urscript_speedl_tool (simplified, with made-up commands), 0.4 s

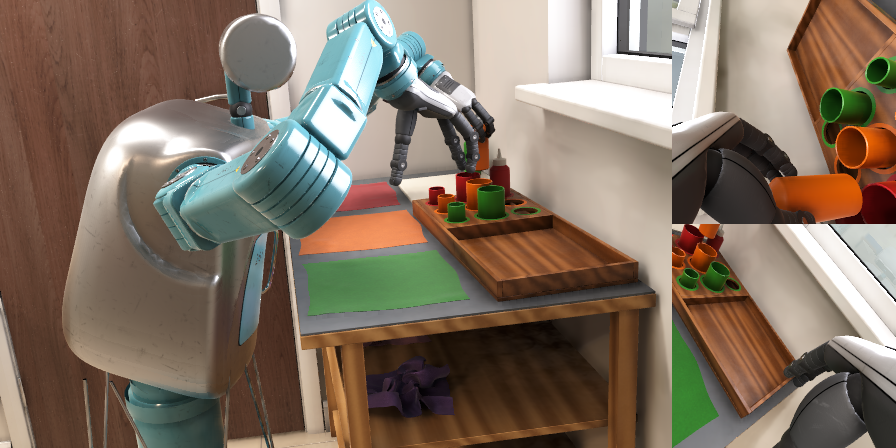R 115 224 1010, 0 100 0, 88 0 47, 96, tips 15 -12 123, 21 106 124, 4 106 125. L 263 263 1486, 45 85 28, -52 0 85, 34, tips 15 -19 124, 21 -67 125, 4 -69 125. Base. Camera 442, -2 28 96, 100 9 0

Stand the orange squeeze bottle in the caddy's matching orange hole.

right: speedl(in_tool([0.000, 0.000, 0.000, 0.00, 0.00, 0.00]), a=5)
right: rq_move(0)
right: set_thumb([0.000, 0.000, 0.000])
right: set_index([0.000, 0.000, 0.000])
right: set_middle([0.000, 0.000, 0.000])
left: speedl(in_tool([-0.032, -0.118, 0.036, 0.00, 0.00, 0.00]), a=5)
left: rq_move(204)
left: set_thumb([0.004, -0.001, 0.002])
left: set_index([0.000, 0.000, 0.000])
left: set_middle([0.000, 0.000, 0.000])
set_base([0.000, 0.000, 0.000])
